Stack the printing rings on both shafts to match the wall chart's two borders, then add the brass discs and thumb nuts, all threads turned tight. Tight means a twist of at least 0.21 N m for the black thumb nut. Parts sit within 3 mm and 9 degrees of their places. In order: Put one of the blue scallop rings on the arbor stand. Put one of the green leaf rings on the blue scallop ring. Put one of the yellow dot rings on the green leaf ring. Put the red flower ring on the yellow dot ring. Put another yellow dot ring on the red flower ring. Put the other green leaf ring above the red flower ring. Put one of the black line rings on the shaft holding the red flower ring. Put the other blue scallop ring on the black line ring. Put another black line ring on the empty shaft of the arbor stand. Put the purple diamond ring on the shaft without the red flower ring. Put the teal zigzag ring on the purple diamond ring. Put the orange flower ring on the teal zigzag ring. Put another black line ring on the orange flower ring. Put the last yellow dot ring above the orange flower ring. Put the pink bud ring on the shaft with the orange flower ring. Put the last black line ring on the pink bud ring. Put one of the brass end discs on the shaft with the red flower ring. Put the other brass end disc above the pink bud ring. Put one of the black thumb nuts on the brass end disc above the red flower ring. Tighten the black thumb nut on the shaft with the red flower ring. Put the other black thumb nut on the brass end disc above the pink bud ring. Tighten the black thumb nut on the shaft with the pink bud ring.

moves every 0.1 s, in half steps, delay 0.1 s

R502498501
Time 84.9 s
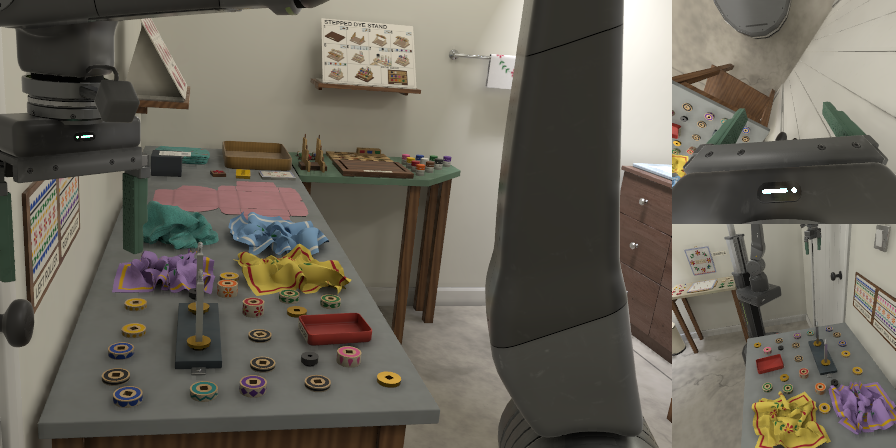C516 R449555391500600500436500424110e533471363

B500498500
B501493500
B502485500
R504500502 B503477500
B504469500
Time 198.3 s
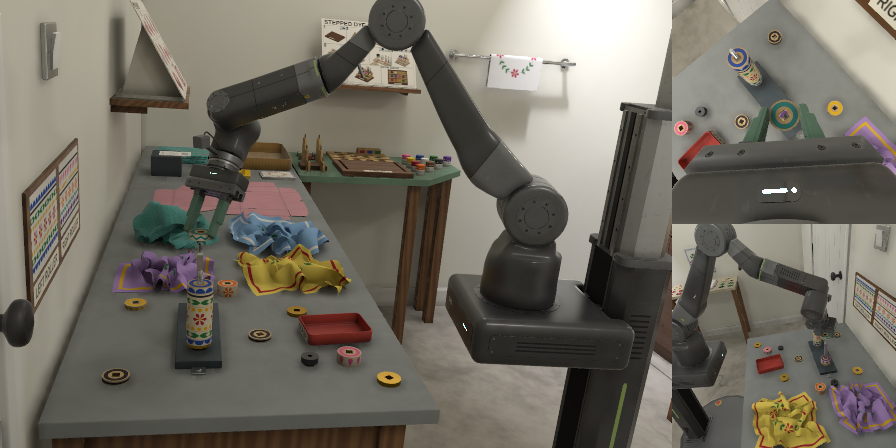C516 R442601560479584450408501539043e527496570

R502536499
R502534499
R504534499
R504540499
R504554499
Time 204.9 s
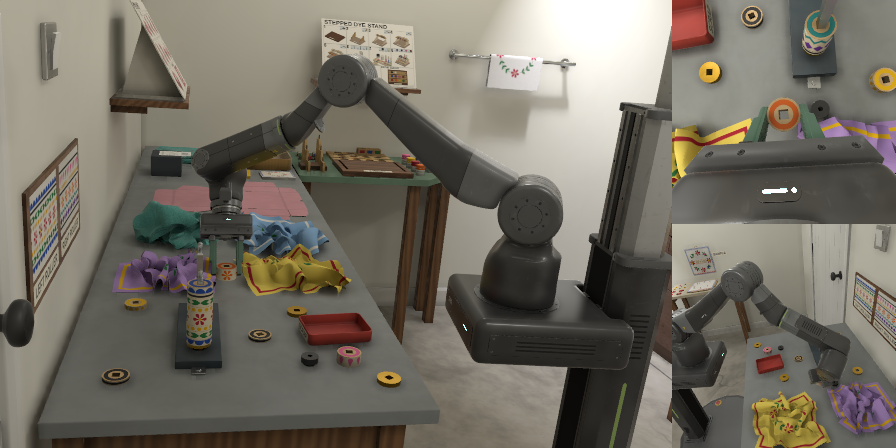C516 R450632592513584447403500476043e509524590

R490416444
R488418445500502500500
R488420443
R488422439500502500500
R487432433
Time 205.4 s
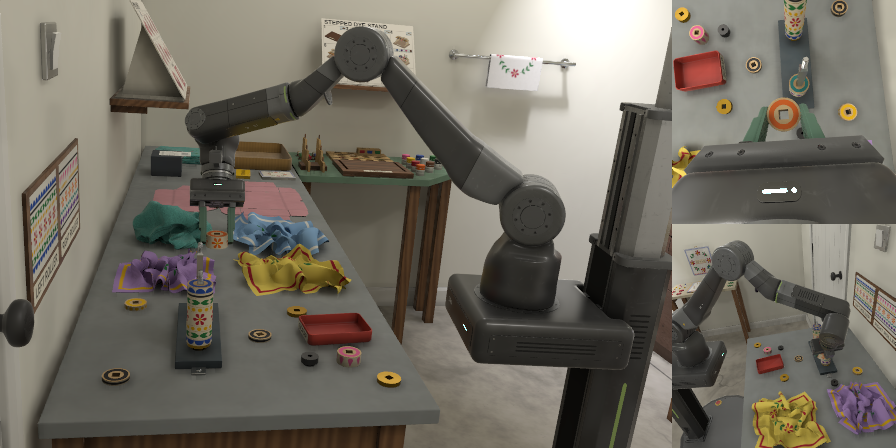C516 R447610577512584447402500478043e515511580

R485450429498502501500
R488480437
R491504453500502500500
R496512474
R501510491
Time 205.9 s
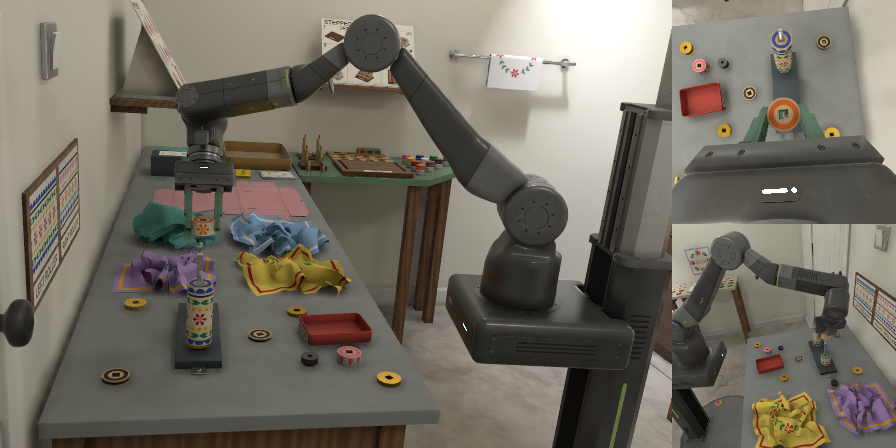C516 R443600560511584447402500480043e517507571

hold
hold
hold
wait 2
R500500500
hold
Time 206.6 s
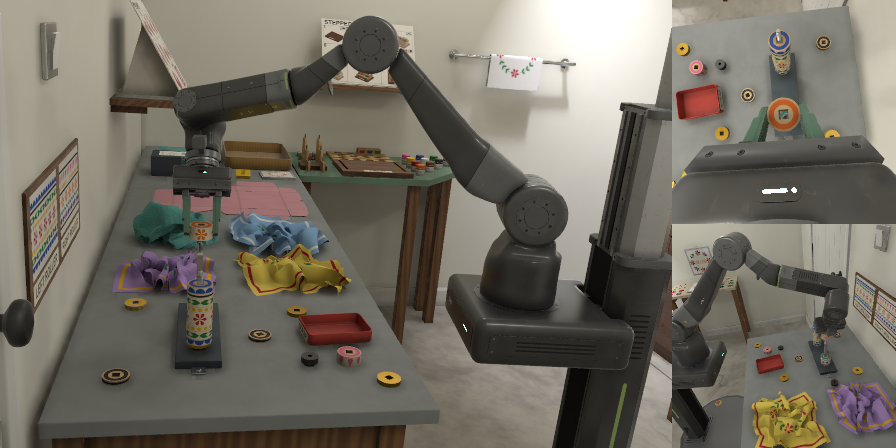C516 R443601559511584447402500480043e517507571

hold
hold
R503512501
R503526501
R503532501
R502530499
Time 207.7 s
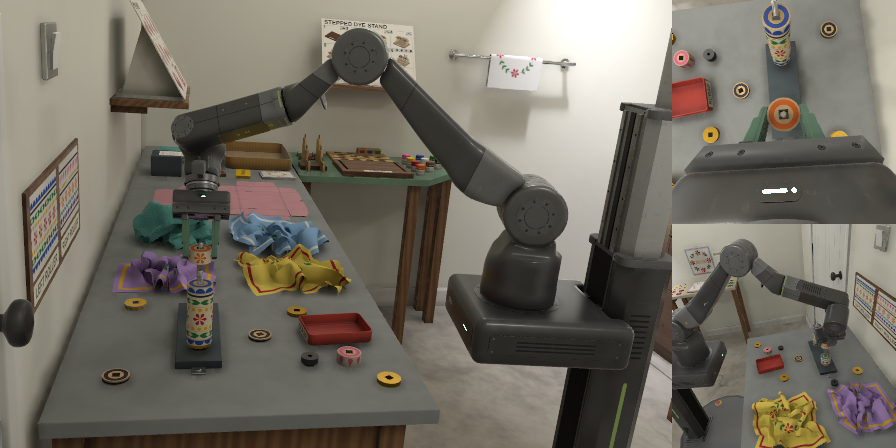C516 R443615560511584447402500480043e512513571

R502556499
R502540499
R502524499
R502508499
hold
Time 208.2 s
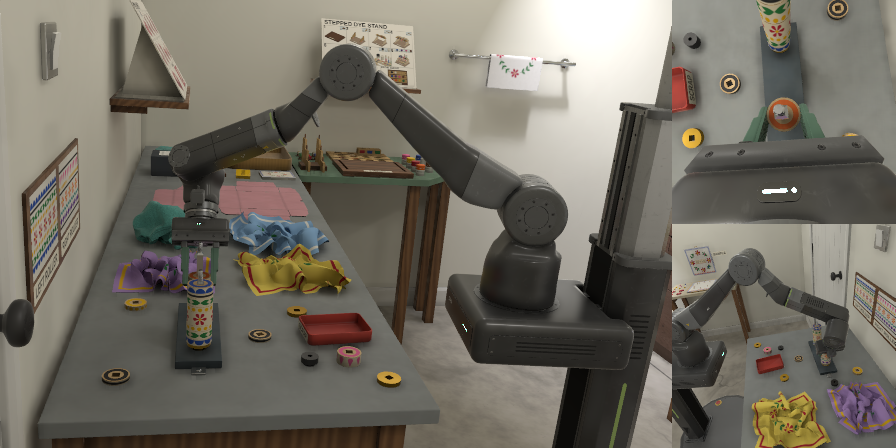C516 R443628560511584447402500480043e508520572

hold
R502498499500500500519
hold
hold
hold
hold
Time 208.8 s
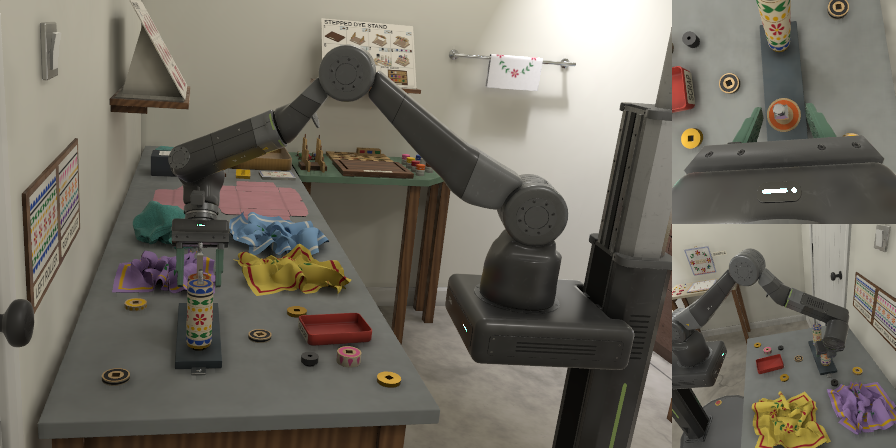C516 R443628560511584447402500480062e507520572

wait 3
R501476502
R501448504
R502422506
R502406506
R511400501500502500500
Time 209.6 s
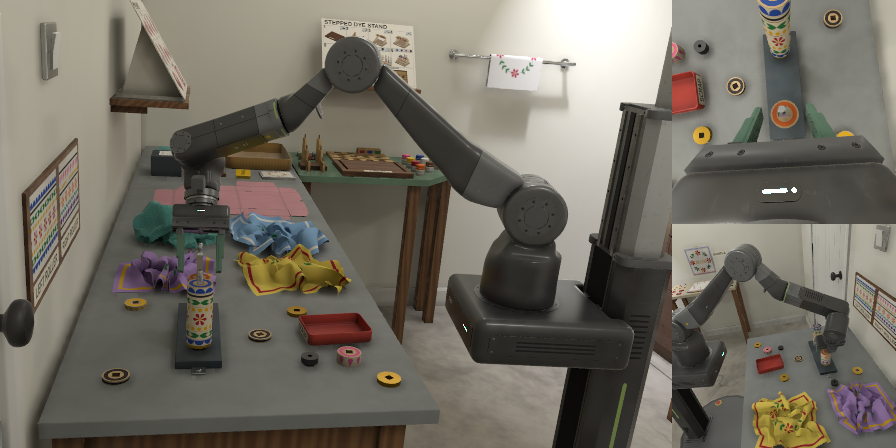C516 R443619561511584447402500480062e511515572

R527408493
R556442478500506500500
R578482462500510500500
R585522458499512498500
R576550463499512498500
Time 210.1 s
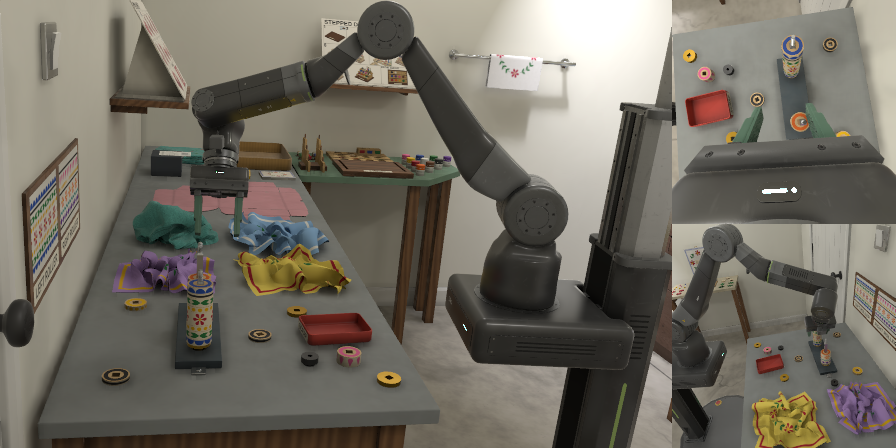C516 R454601557508584446401500485062e525499569

R562572469500510500500
R552584473500508500500
R547590476500508500500
R542586480500508500500
R533570485500506500500
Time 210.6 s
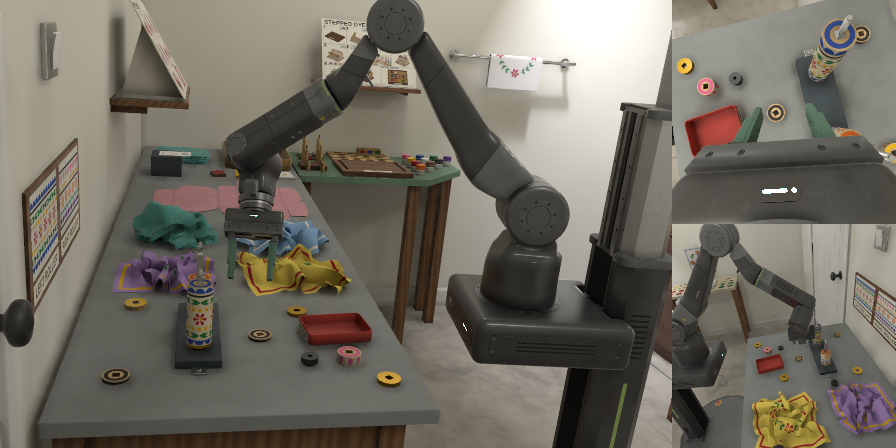C516 R470621548503584445400500494062e525498566

R524554490
R513532496
R506516498
hold
R500500500
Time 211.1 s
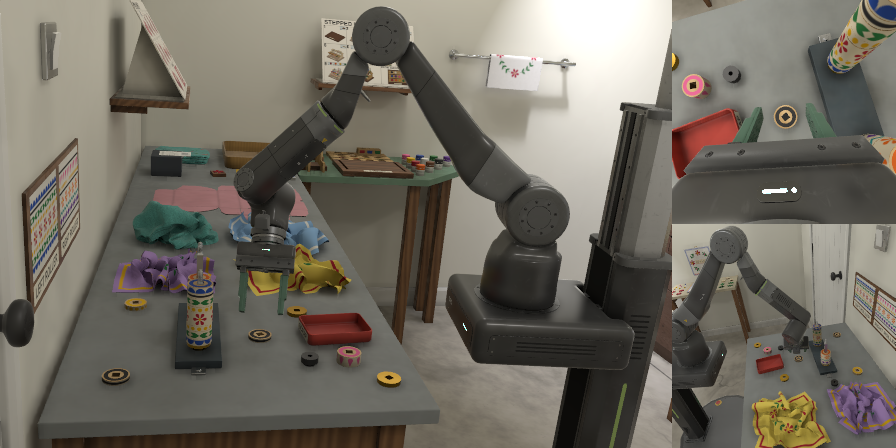C516 R475634546502584445400500497062e520503565

hold
hold
R502514499
R502532499
R500542500
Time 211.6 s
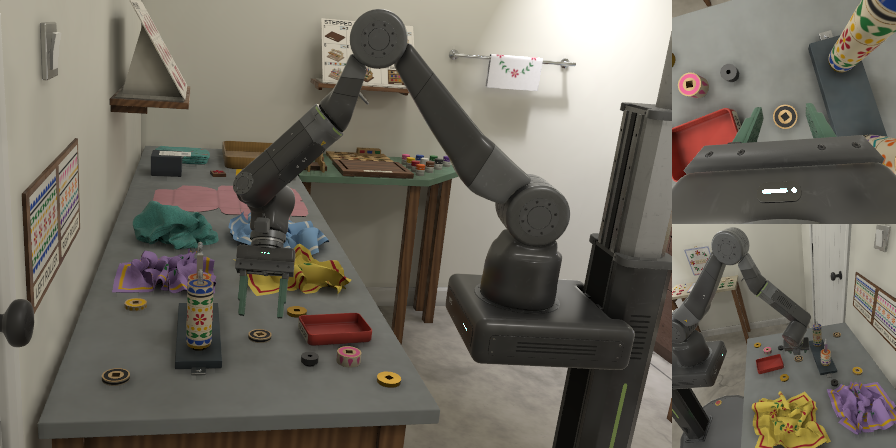C516 R475636545502584445400500497062e519504565

R500540500
R503532501
R503520501
R502510499
hold
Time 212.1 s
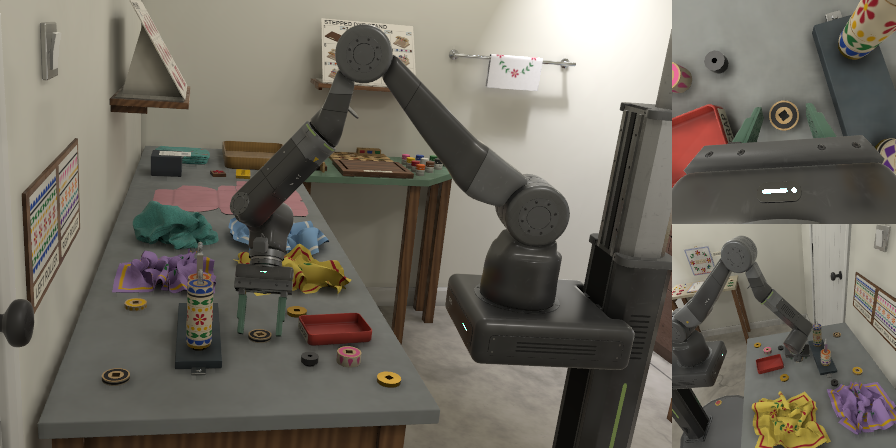C516 R475645546502584445400500497062e514511566

R502498499
hold
R502498499500500500471
hold
hold
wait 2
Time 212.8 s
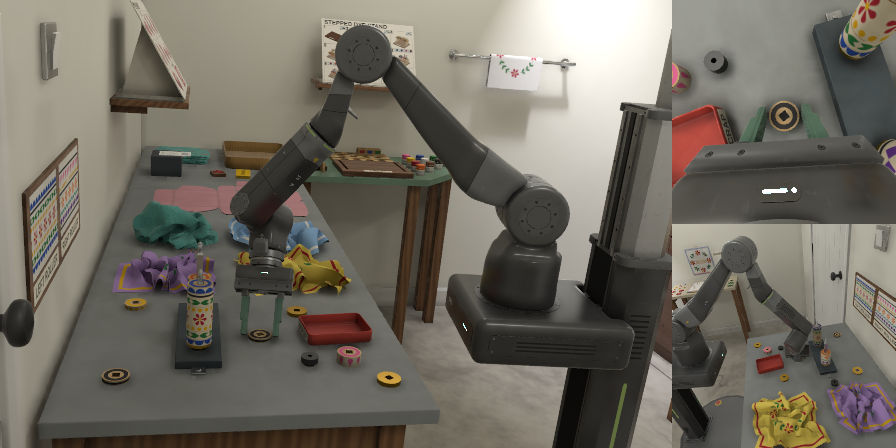C516 R475645545502584445400500497043e513511565

hold
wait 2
R501478502
R497452503
R489430506500506500500
R480416509500512500500
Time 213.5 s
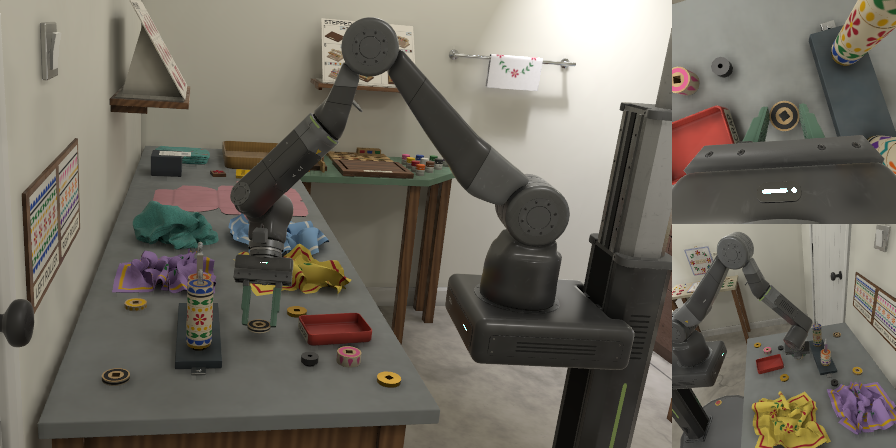C516 R474638546501584445400500498043e516508566

R468410512500516500500
R461410515500518500500
R457412516500518500500
R458412518500518500500
R452414520500520500500
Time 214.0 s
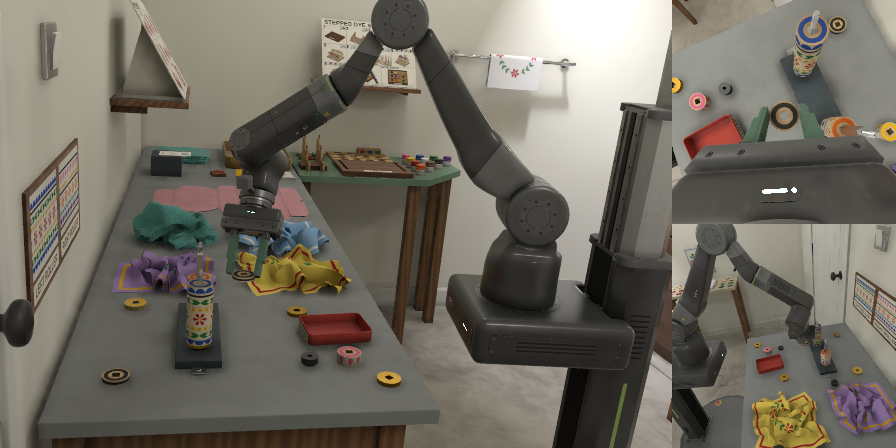C516 R464614550493584446401500514043e528495567

R446422522500520500500
R433442528501520502500
R426464532499520503500
R435490527498516501500
R454508519500510500500
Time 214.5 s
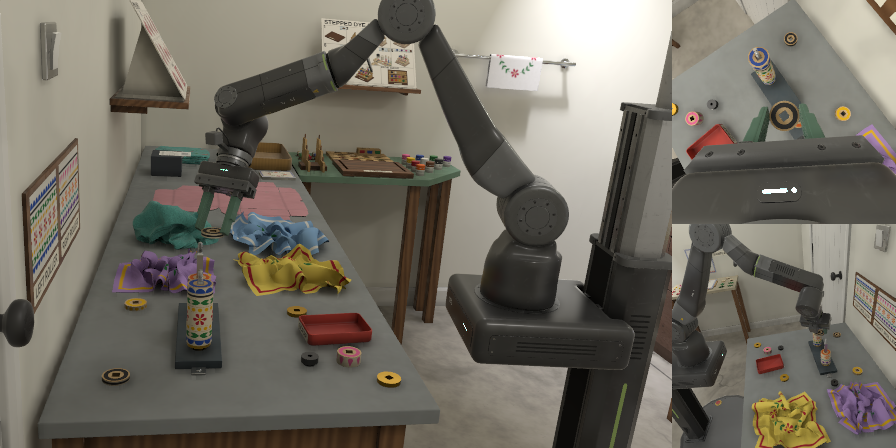C516 R447599557483584448405500532043e531493569

R476512510501506502500
R494510502
hold
R504502499
hold
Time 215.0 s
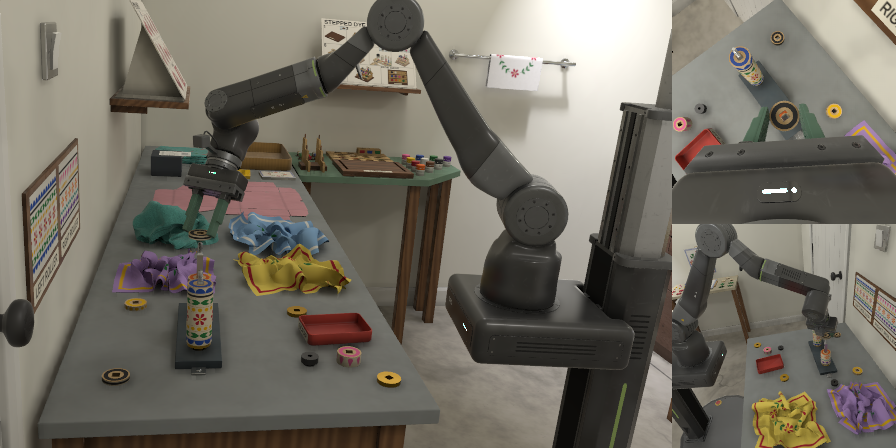C516 R442601559481584449406500535043e527497570

hold
R503512501
R503526501
R503534501
R502534499
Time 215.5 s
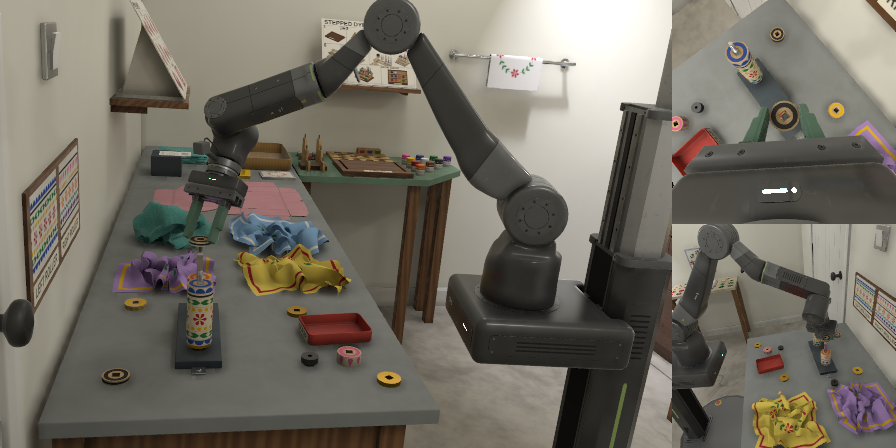C516 R442605560481584449406500535043e525498571

R504534499
R502536499
R502544499
R502550499
R502540499
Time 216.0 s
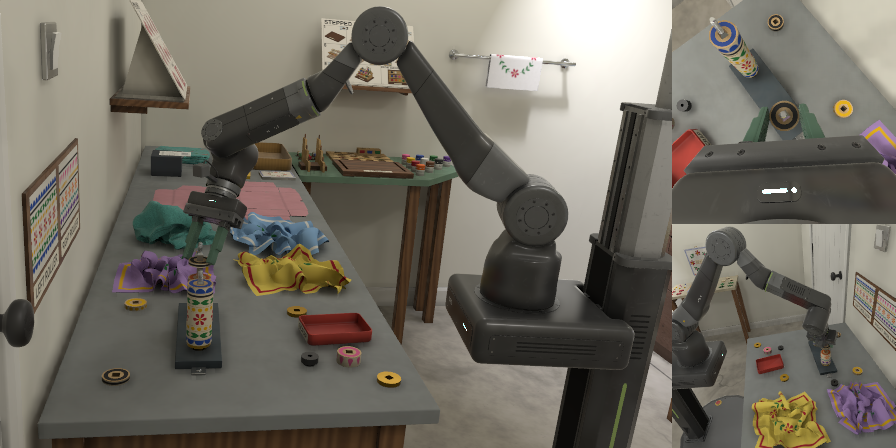C516 R442617560481584449406500535043e521503571

R504524499
R504510499
R502502499
hold
hold
R502498499500500500519
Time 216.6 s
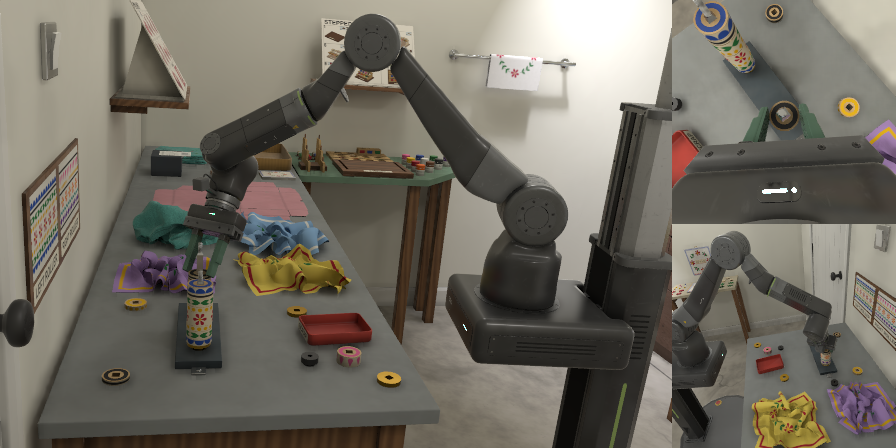C516 R442622560481584449406500535043e518506572

hold
hold
hold
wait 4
R507488516
R516476535
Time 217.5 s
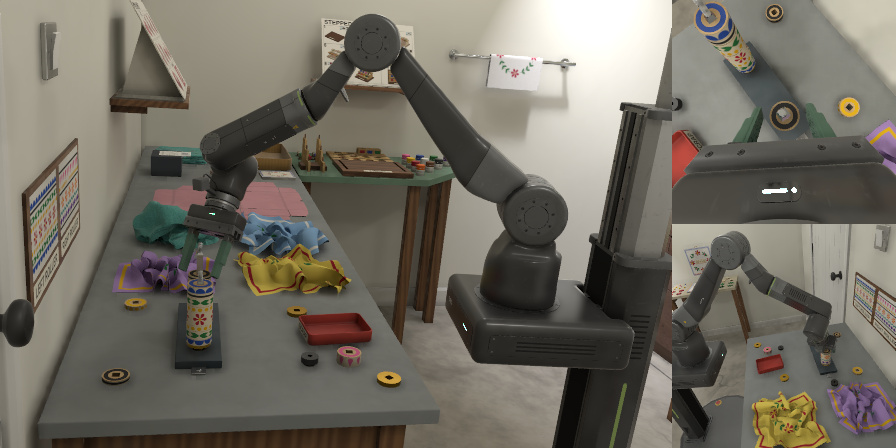C516 R442622560481584449406500535062e518506572

R522462554
R516458562
R483474550
R446500528
R424522506501502497500
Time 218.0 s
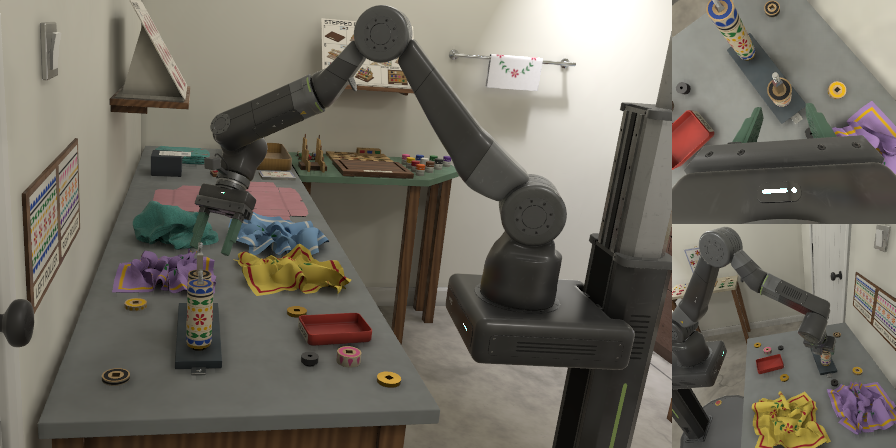C516 R443614573480583449406500535062e521503578

R417532491
R415534484501502502500
R417536483
R421540484501502502500
R429544487
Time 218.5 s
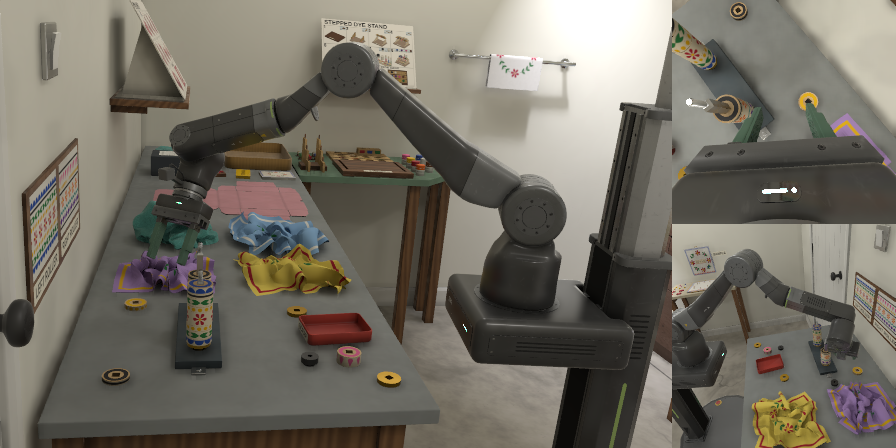C516 R421622571481584449407501536062e507522577

R449544491
R468538493
R486524496501502502500
R497514497
hold
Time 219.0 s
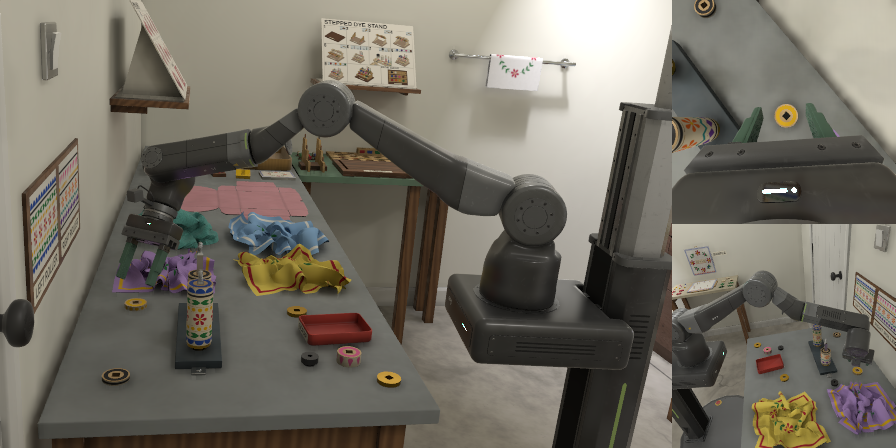C516 R408633569480584450407500537062e499538576

hold
hold
R502514499
R501532497
R499542498
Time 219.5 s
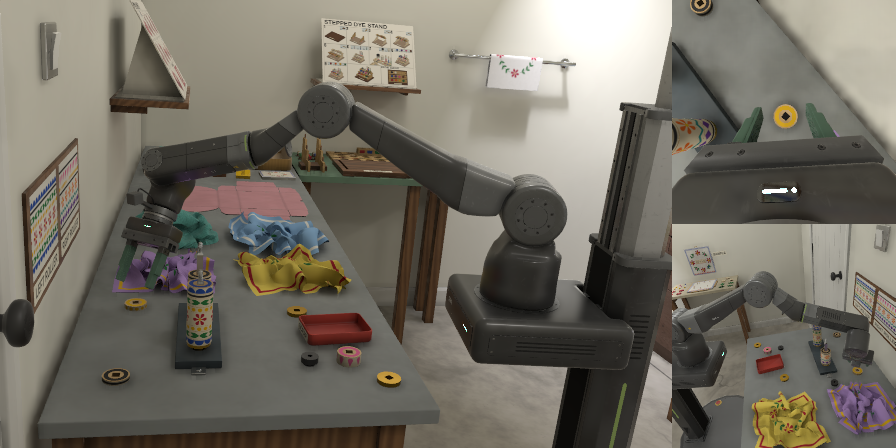C516 R408635569480584450407500538062e499539576

R499538498
R502530499
R502520499
R503510501
hold
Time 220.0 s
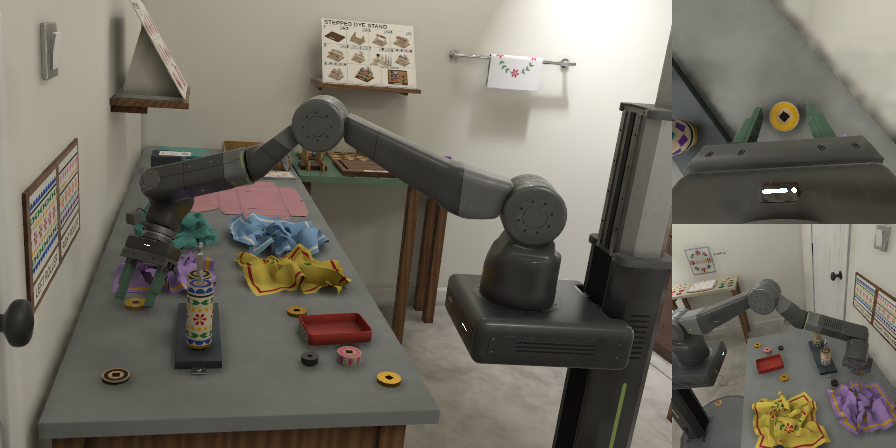C516 R407645569480584450407500538062e497546576

R502498499
hold
hold
hold
R502498499500500500471
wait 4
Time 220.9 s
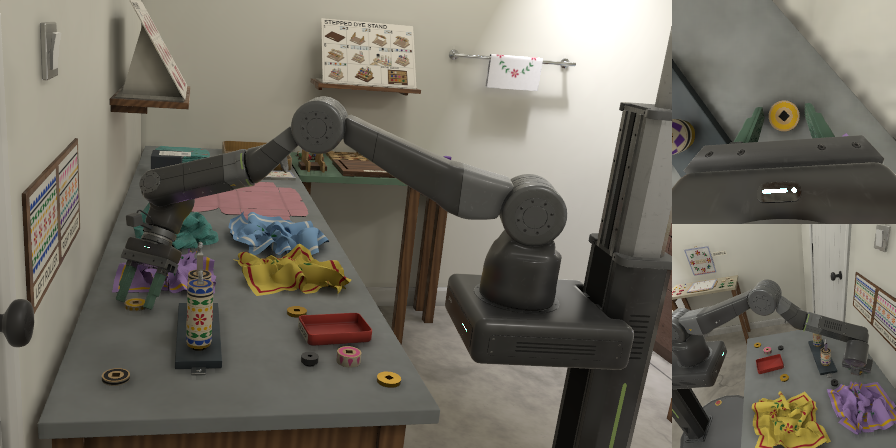C516 R408645569480584450407500538048e496546576

hold
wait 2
R504476499
R506450498
R515426495500502500500
R527414491500506500500
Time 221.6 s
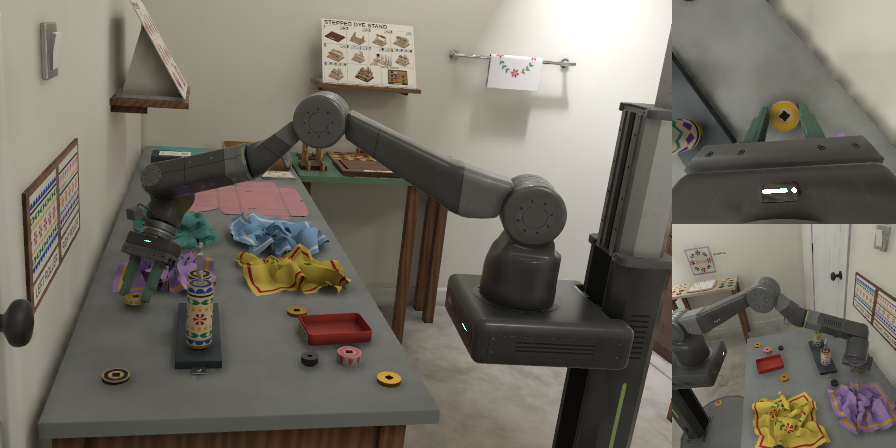C516 R408640569479584450407500538043e498542576

R537408490500508500500
R544410488500508500500
R546410487499508498500
R548410486499508498500
R553414487500508500500
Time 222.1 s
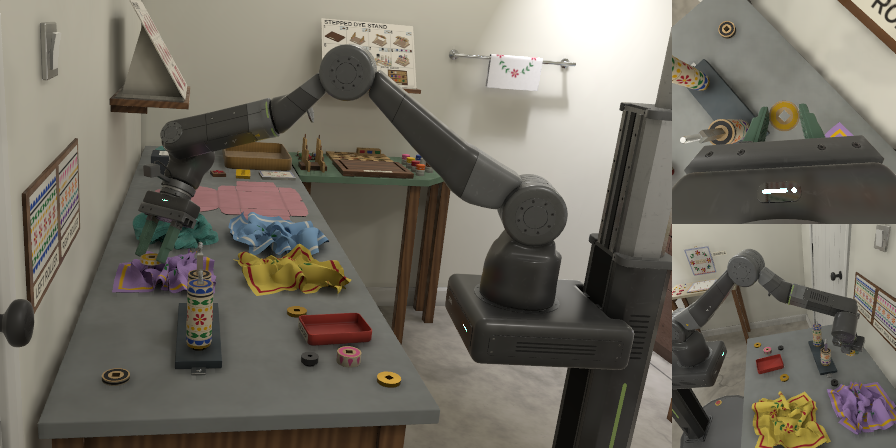C516 R418616566476584451410500544043e509518574

R560422485500508500500
R572444481500508500500
R579466476500508500500
R569490480499506498500
R550506486499504498500
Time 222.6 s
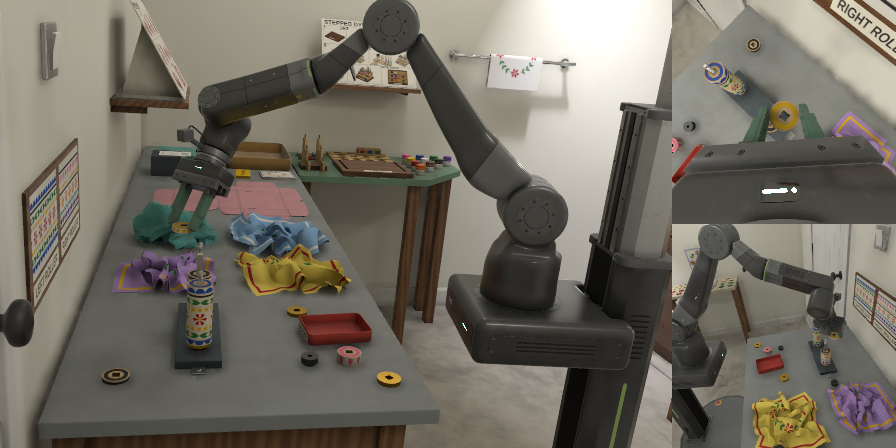C516 R435599562472584453414500551043e527497570

R527514493
R510510499
R502506499
hold
R502498499
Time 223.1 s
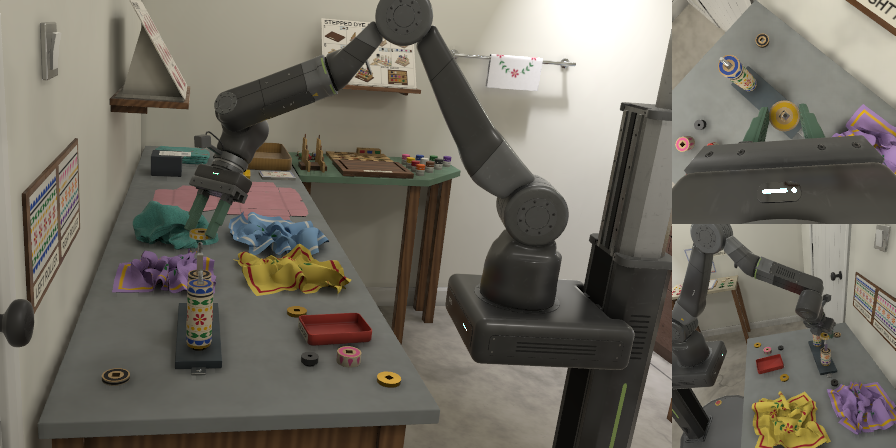C516 R442601560472584453415501553043e530494569

hold
R502500499
R502512499
R502524499503500501500
R500532500
R502532499500500500500
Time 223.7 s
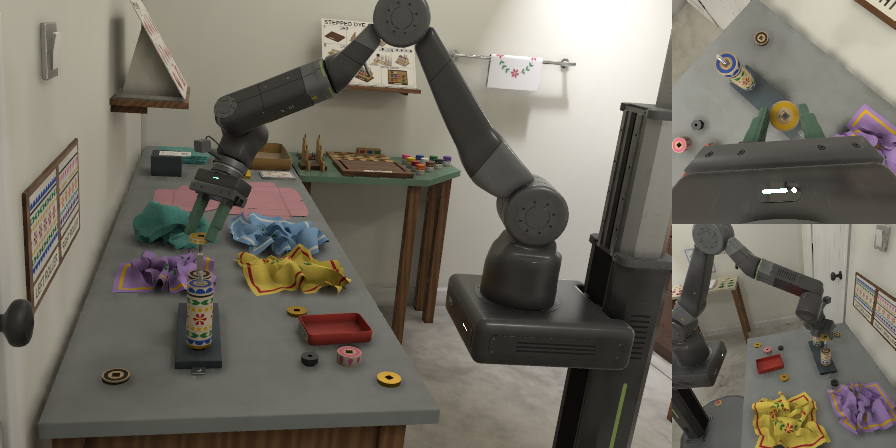C516 R442604560471584454415500553043e529495569

R502532499
R502532499
R502538499
R502542499
R502536499
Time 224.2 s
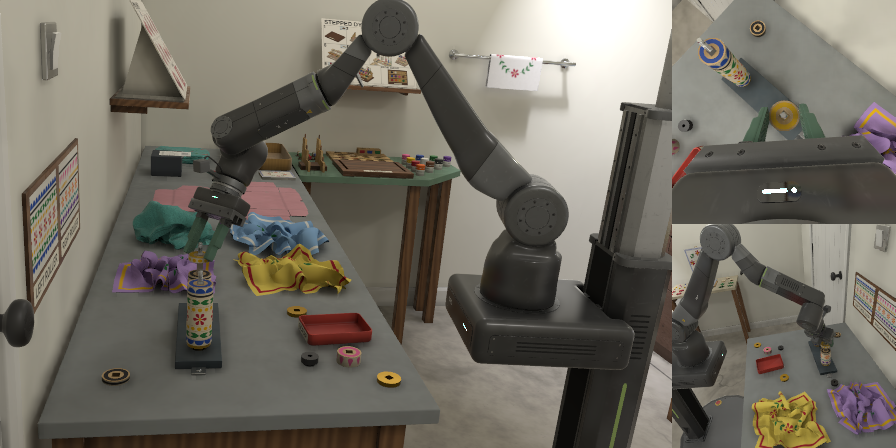C516 R442614560471584454415500553043e524499570

R502522499
R502508499
hold
hold
R502498499500500500519
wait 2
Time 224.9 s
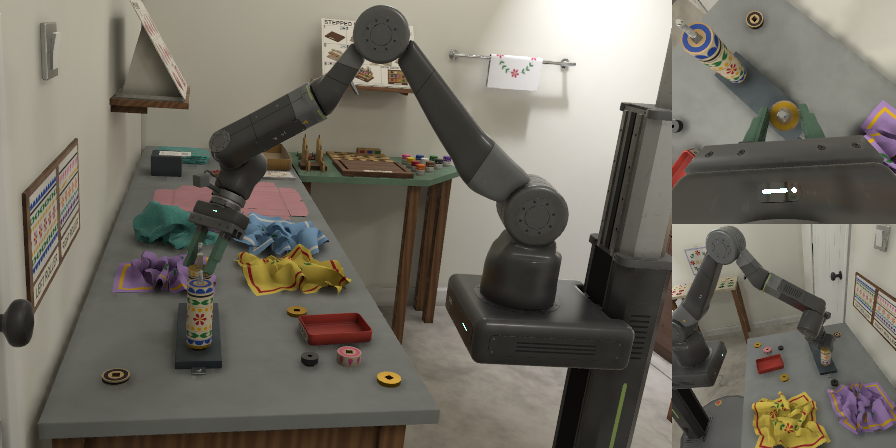C516 R442620560471584454415500553043e521502570

hold
hold
hold
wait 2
R512486517
R528470533
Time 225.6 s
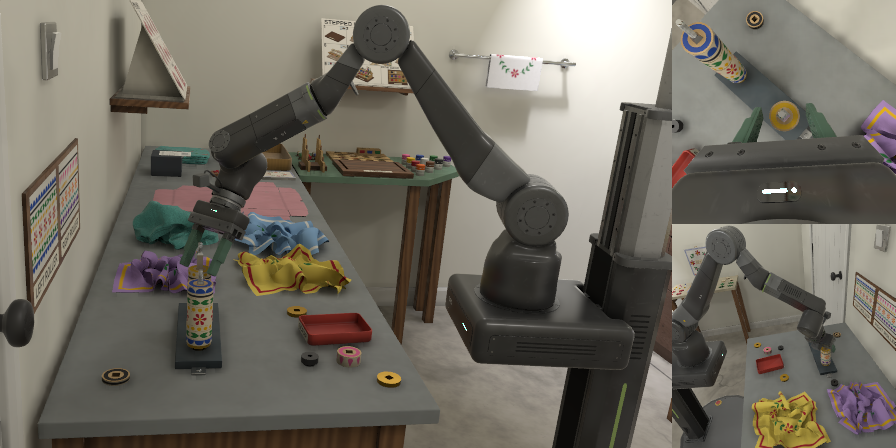C516 R442620560471584454415500553062e521502570

R554464535500496500500
R574468522500488500500
R587488490500482500500
R592508460500478500500
R593518444500476500500
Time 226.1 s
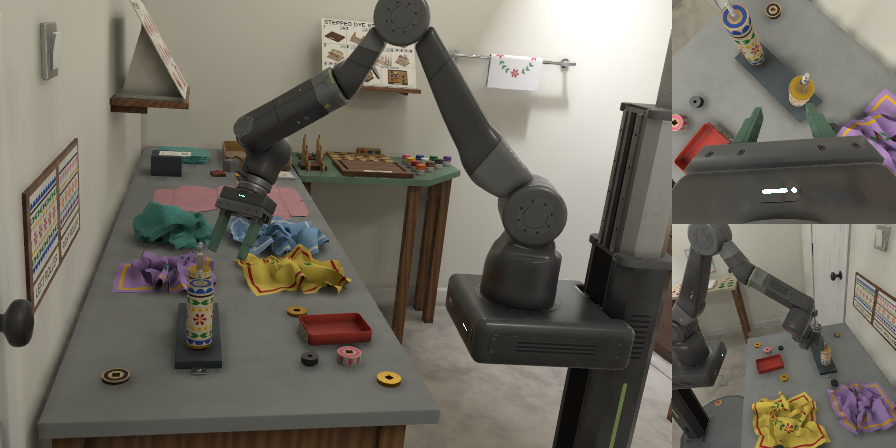C516 R457613565475584452411500546062e531493573

R595520442500476500500
R595520444500476500500
R595520444500476500500
R593520444500476500500
R594520446499476498500
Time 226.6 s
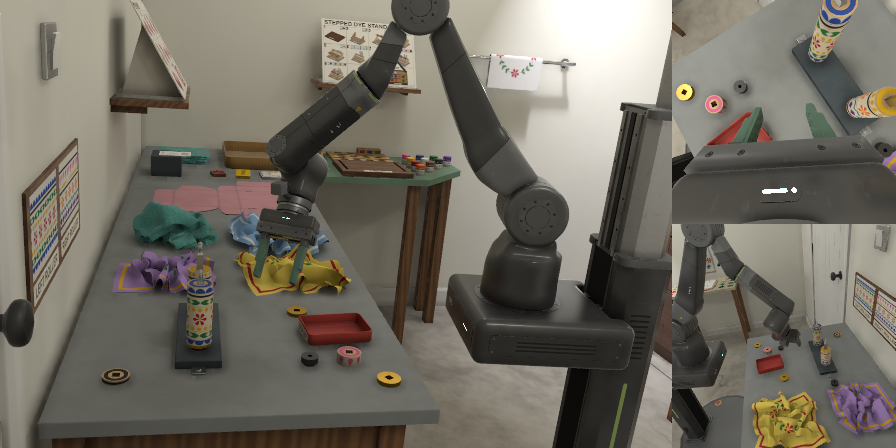C516 R483619550486584448403499525062e537488567

R594520446499478498500
R594520446500478500500
R592524447500476500500
R585530451499478498500
R564538464499486498500
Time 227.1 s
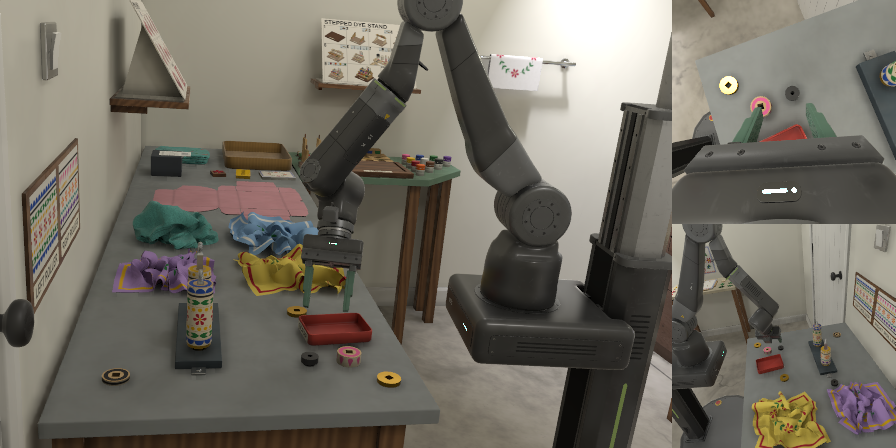C516 R508625535497584446400499503062e539487559

R539540479500494500500
R520528489
R506514498
R501506502
hold
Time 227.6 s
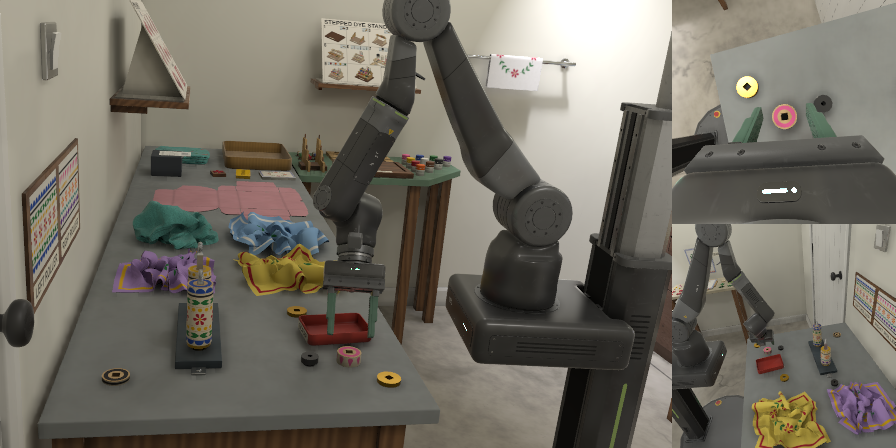C516 R518634529502584446400500497062e533492555

hold
R502514499
R503532501
R503540501
R503540501
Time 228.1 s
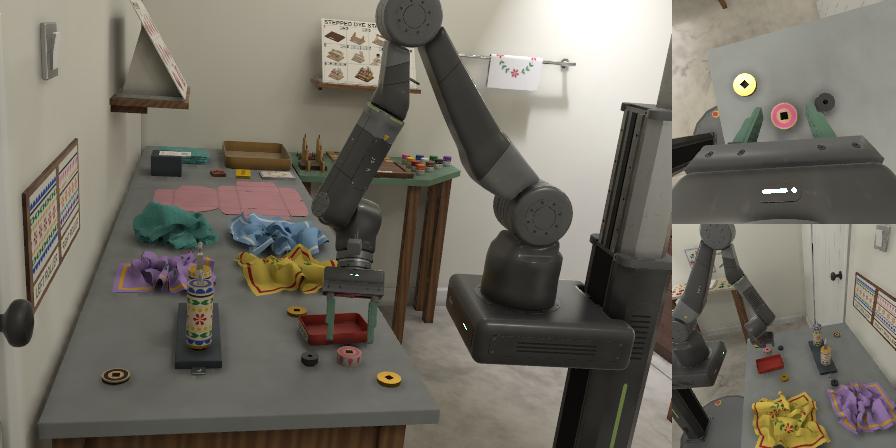C516 R518638529501584446400500497062e529495555

R503532501
R502522499
R502510499
hold
hold
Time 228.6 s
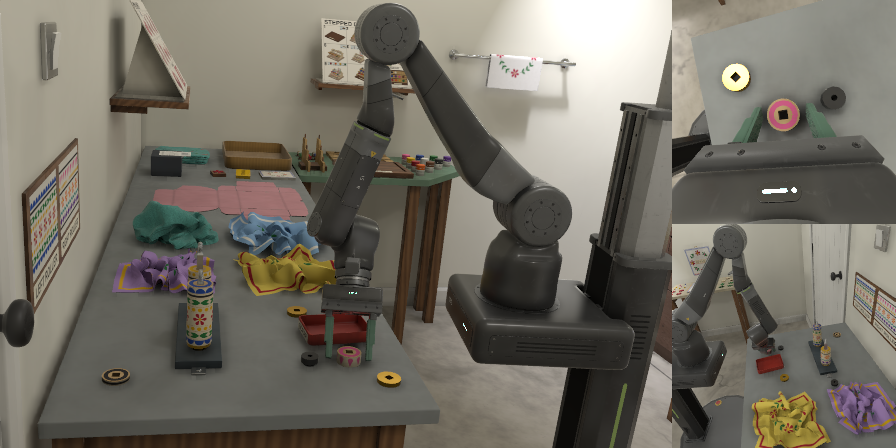C516 R518645529502584446400500497062e522502555

R503498501500500500471
hold
hold
hold
hold
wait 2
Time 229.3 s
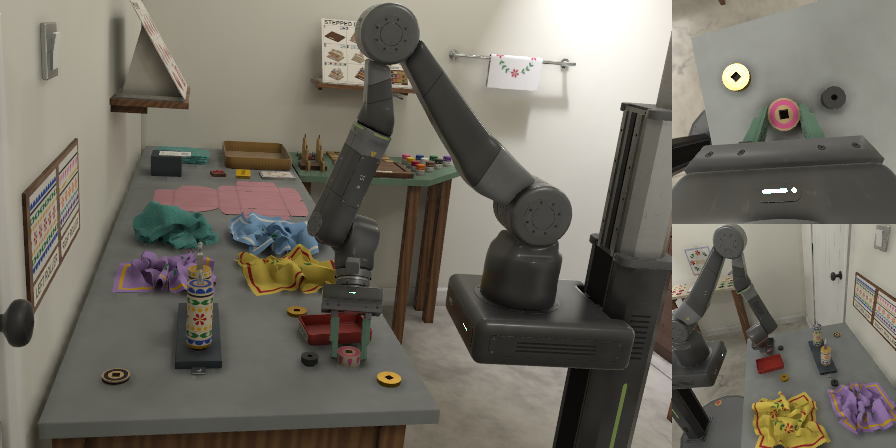C516 R518645529502584446400500497043e522502555

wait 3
R498478501
R492454502
R475440512500498500500
R452436522
R431442529500498500500
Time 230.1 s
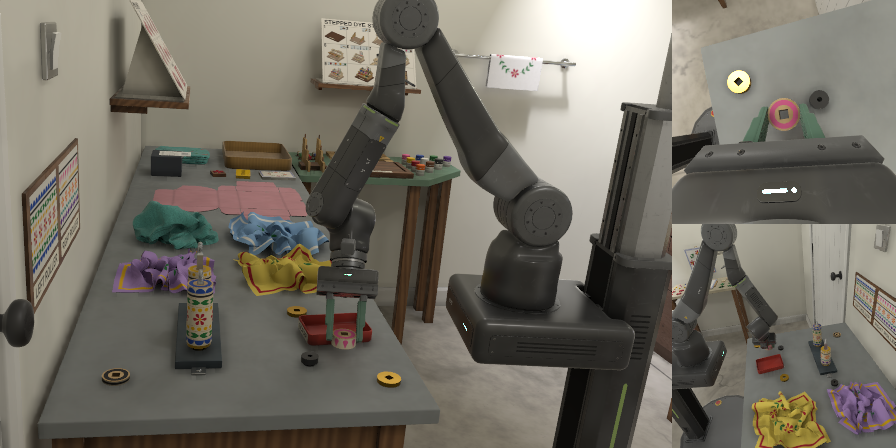C516 R513635531502584446400500496043e529495556

R424448531500496500500
R420452532
R420452532501498502500
R422452532501496502500
R422452532
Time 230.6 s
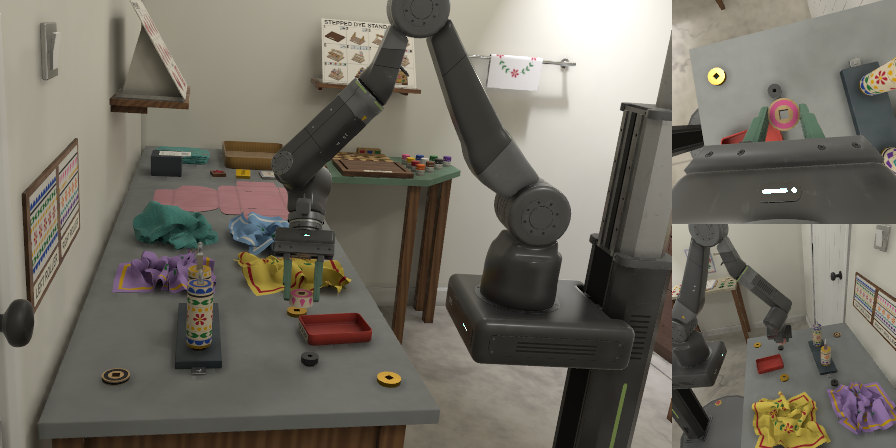C516 R492621540504584446400500493043e535490561

R422452532500498500500
R420452532498496501500
R420452532
R422452532500498500500
R422454532501498502500
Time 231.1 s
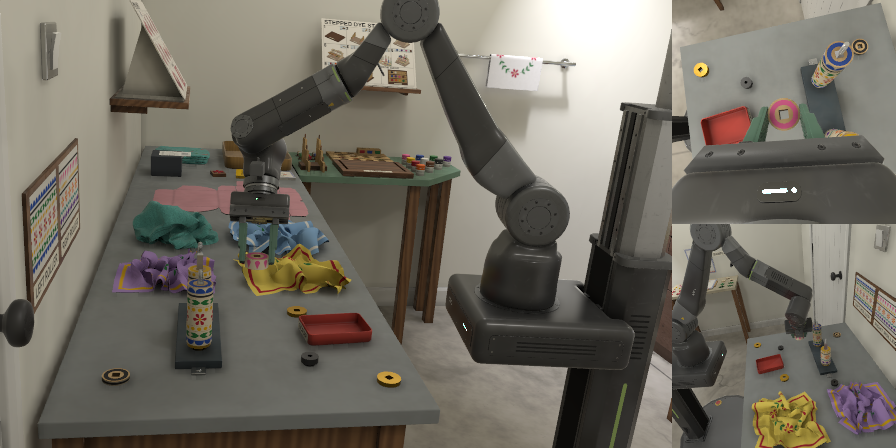C516 R469608549506584446400500490043e532492566

R420458532501496502500
R418464533
R420474532500498500500
R435492527500498500500
R456508519
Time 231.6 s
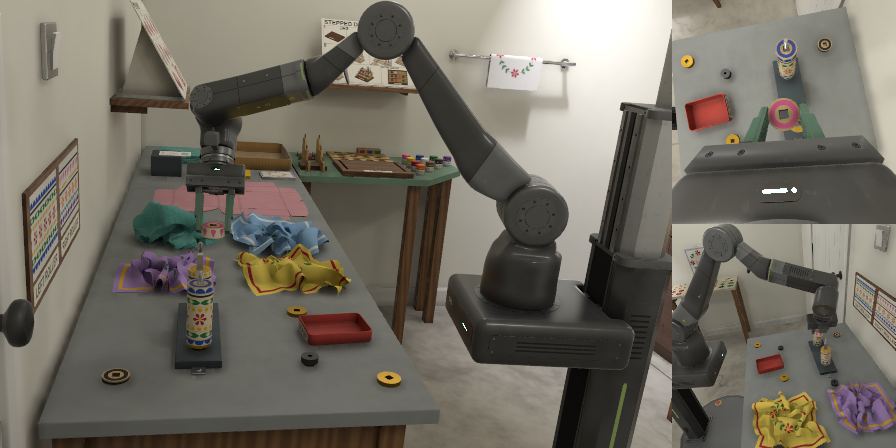C516 R447599558507584446401500487043e523500570

R478512509
R494510502
hold
hold
hold
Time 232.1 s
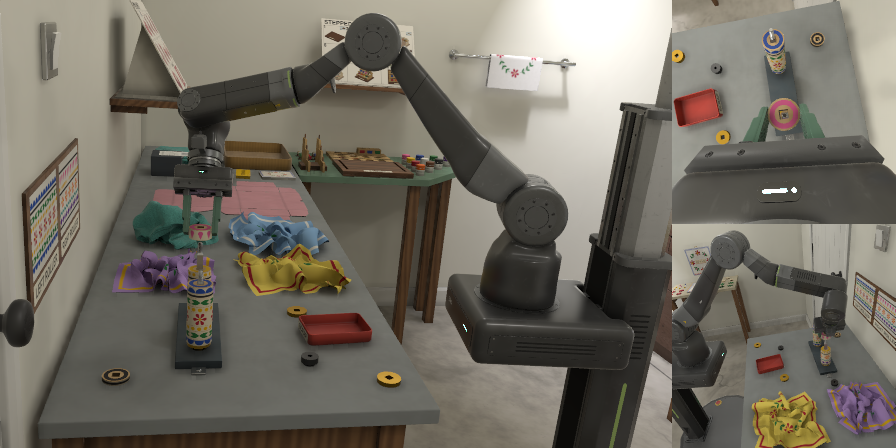C516 R443601560507584446401500487043e518506571

R502512499
R503524501
R501530502
R500528500
R502528499
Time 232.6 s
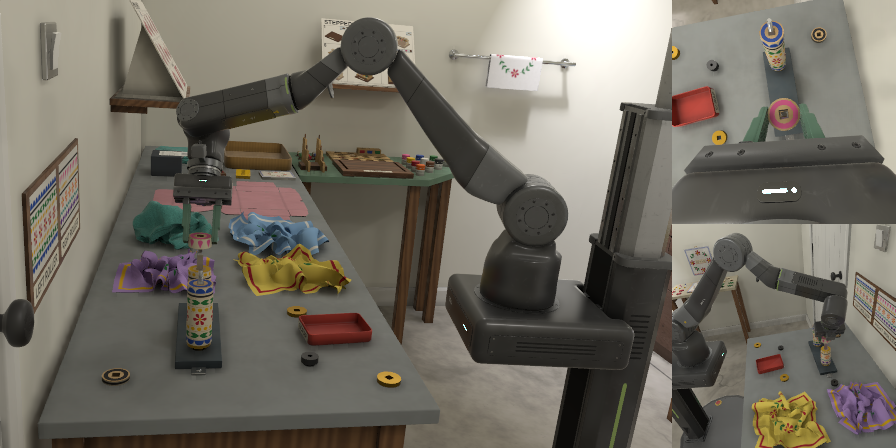C516 R442607560507584446401500487043e516508571

R504528499
R502532499
R502534499
R502528499
R502518499
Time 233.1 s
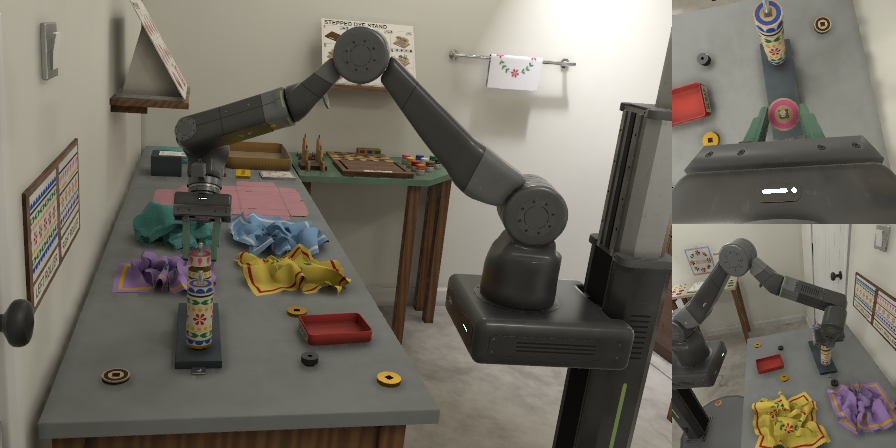C516 R443616560507584446401500487043e513512572

R502508499
hold
hold
R502498499500498500519
hold
hold
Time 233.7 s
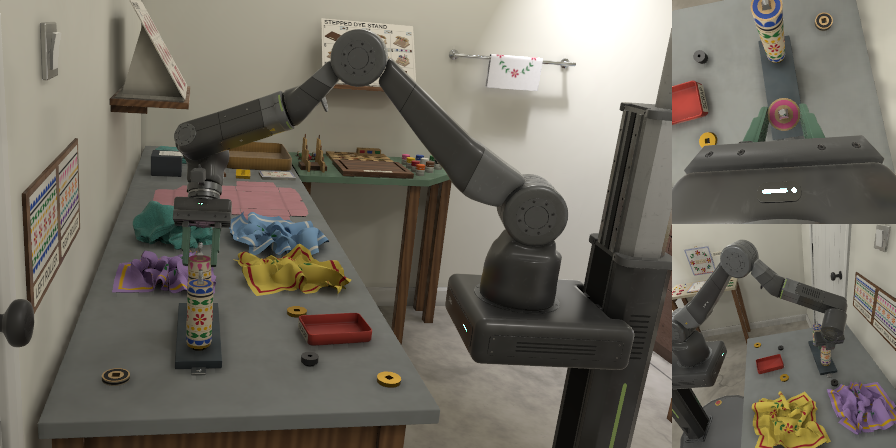C516 R443618560507584446401500487043e512513572

hold
hold
hold
hold
hold
R501474502
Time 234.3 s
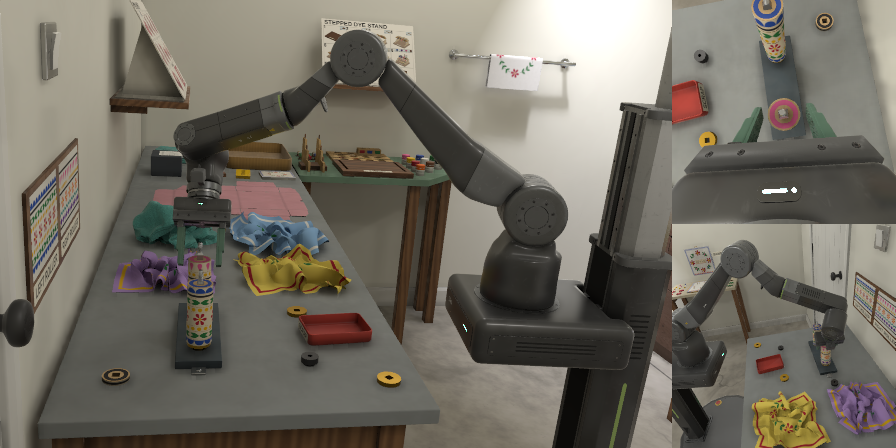C516 R443618560508584446401500486062e512513572

R499448504
R497424499
R493416484
R483440449
R475474416
